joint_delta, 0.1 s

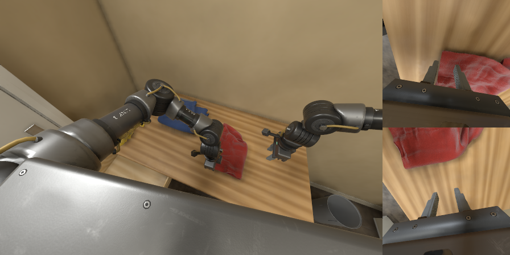R joints 96 44 -124 121 -61 -15 83, 432 -308 952, 7 -1 -100, 98 -17 7, 39. L joints 74 -5 -115 98 -57 -23 89, 363 -56 849, 4 -18 -98, 99 -16 7, 38. Torso joints 850. Base. Head 12 56. Camera 120 14 1534, 55 12 -83, 21 -98 0

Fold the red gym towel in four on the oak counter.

R500500500499500501499500 L494502496496505497493500 B500500500 E500499
